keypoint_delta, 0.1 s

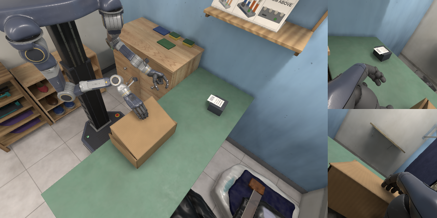R -70 825 587, 27 93 -24, 69 -36 -63, 78, tips 16 1 124, 21 95 125, 4 95 125, -12 95 122, -27 95 107. L 55 789 779, 34 56 -75, -89 -8 -46, 50, tips 15 -14 124, 24 -79 125, 6 -80 125, -10 -40 66, -21 -39 60. Base. Camera 1769, 7 79 60, 100 -8 0

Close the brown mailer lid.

R492517504522493481499493501t496504500i500500500m500499500l500501500 L500500500496500498504501502t500500500i500500500r500500499l500500500 B500500500
